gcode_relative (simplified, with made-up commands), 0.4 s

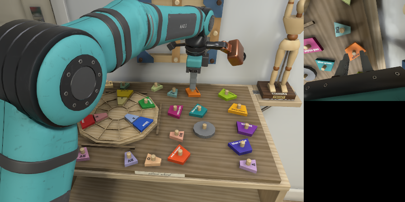R 835 -256 60, 0 0 -100, 100 -2 0, 30. Camera 81 -276 541, 78 18 -60, 20 -98 -4

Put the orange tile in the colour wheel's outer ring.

G91 G1 X-0.1 Y0.0 Z-11.9
